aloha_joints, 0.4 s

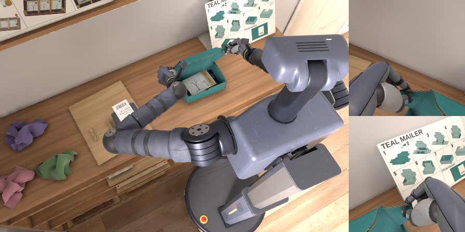R joints 17 34 -32 124 5 -67 104, 553 -136 171, 48 60 -64, 78 -62 0, 0, tips 13 43 123, 16 54 126, 6 45 63, -10 41 57, -22 41 51. L joints 50 52 -76 126 3 -71 142, 542 141 171, 52 -56 -64, -74 -68 0, 0, tips 13 -39 124, 17 -50 125, 6 -44 65, -10 -41 58, -22 -41 52. Torso joints 773. Base. Camera -151 394 1171, 41 -15 -90, -37 -93 -1
[0.876, 0.913, -1.318, 2.202, 0.057, -1.238, 2.478, 0.00, 0.013, -0.039, 0.124, 0.017, -0.050, 0.125, 0.006, -0.044, 0.065, -0.010, -0.041, 0.058, -0.022, -0.041, 0.052, 0.300, 0.596, -0.562, 2.158, 0.080, -1.177, 1.809, 0.00, 0.013, 0.043, 0.123, 0.016, 0.054, 0.126, 0.006, 0.045, 0.063, -0.010, 0.041, 0.057, -0.022, 0.041, 0.051, 0.773, 0.000, 0.000, 0.000]

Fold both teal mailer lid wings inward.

[0.825, 0.676, -1.317, 2.195, -0.075, -1.697, 2.607, 0.00, 0.019, -0.062, 0.114, 0.022, -0.027, 0.114, 0.006, -0.045, 0.063, -0.010, -0.043, 0.056, -0.021, -0.042, 0.051, 0.272, 0.366, -0.649, 2.178, -0.314, -1.475, 1.952, 0.00, 0.019, 0.064, 0.114, 0.020, 0.032, 0.115, 0.006, 0.045, 0.062, -0.010, 0.043, 0.056, -0.022, 0.041, 0.051, 0.774, 0.000, 0.000, 0.000]
